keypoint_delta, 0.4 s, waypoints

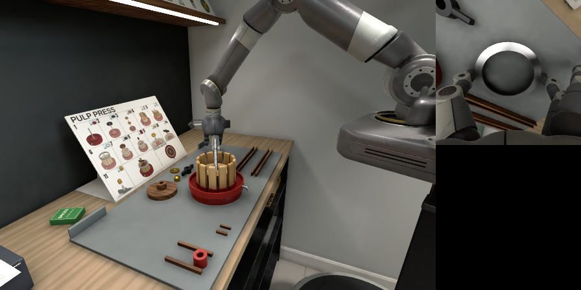R -19 395 925, 0 100 0, -9 0 100, 134, tips 0 -80 176, 30 124 157, 0 77 178, -30 124 158. Base. Camera 429, -1 35 94, 100 2 0

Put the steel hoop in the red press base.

R500494500498500518501500483t500523503i500487510m500462502r500488509 B500500500
